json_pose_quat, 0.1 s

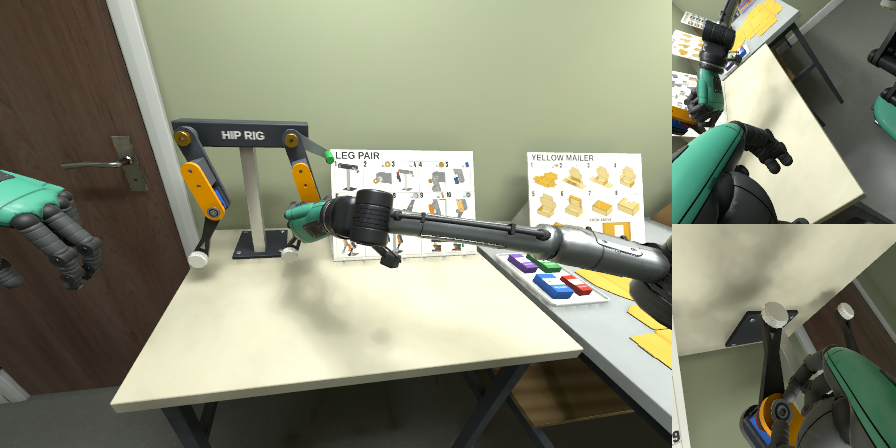R 681 -49 183, 100 -4 0, 3 77 -63, 10, tips 17 29 107, 18 63 108, 6 45 63, -11 43 56, -22 42 51. L 478 276 203, 0 -1 -100, 3 100 -1, 52, tips 15 -13 124, 24 -80 125, 6 -80 125, -10 -40 66, -22 -39 60. Base. Camera 212 -15 406, 86 -16 -48, -16 -99 4
{"right": {"position": [0.681, -0.049, 0.183], "rotation": [0.660, -0.223, 0.671, -0.253], "gripper": 0.010, "thumb": [0.017, 0.029, 0.107], "index": [0.018, 0.063, 0.108], "middle": [0.006, 0.045, 0.063], "ring": [-0.011, 0.043, 0.056], "little": [-0.022, 0.042, 0.051]}, "left": {"position": [0.478, 0.276, 0.203], "rotation": [0.002, 0.014, 1.000, -0.004], "gripper": 0.052, "thumb": [0.015, -0.013, 0.124], "index": [0.024, -0.080, 0.125], "middle": [0.006, -0.080, 0.125], "ring": [-0.010, -0.040, 0.066], "little": [-0.022, -0.039, 0.060]}, "base": [0.000, 0.000, 0.000]}

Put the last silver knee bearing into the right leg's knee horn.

{"right": {"position": [0.683, -0.049, 0.182], "gripper": 0.000, "thumb": [0.017, 0.039, 0.101], "index": [0.020, 0.051, 0.102], "ring": [-0.011, 0.043, 0.055], "little": [-0.022, 0.041, 0.051]}, "left": {"position": [0.479, 0.276, 0.203], "gripper": 0.053, "ring": [-0.010, -0.040, 0.065], "little": [-0.021, -0.039, 0.060]}}
